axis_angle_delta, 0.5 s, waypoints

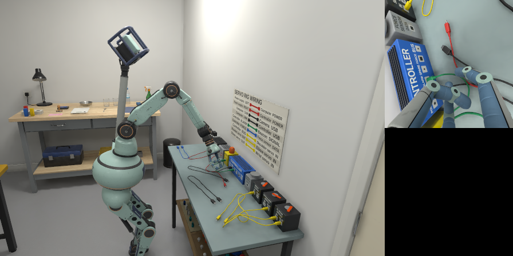R 536 -210 68, 30 -50 -81, -43 69 -59, 31, tips 0 28 102, 19 11 147, -18 11 147. Base. Camera -18 -1521 795, 25 91 -32, 97 -26 3

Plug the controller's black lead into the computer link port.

position: 0.0 -2.7 -1.0; rotation: -0.08 -0.31 -0.95 3.4; gripper: 3.1; thumb: 0.0 0.0 -0.1; index: 0.1 -0.1 0.0; middle: 0.0 0.0 0.0
